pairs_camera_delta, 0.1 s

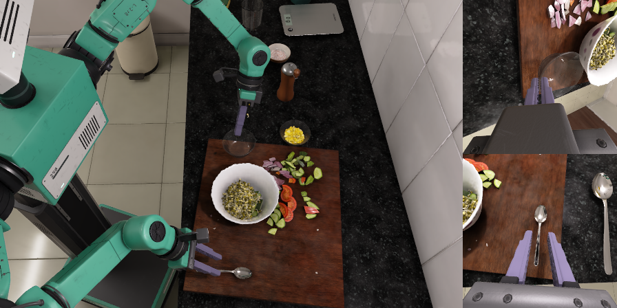R -37 260 942, 57 46 68, -7 85 -52, 26. L 19 -68 1139, -17 82 55, 4 56 -83, 3. Camera 1021, 0 -53 -85

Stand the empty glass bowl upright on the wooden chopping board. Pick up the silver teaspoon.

R: position x=+0 y=+0 z=+0 | L: position x=+0 y=+11 z=+18 rotation rx=-0.5 ry=-3.2 rz=+0.8 grip=-2
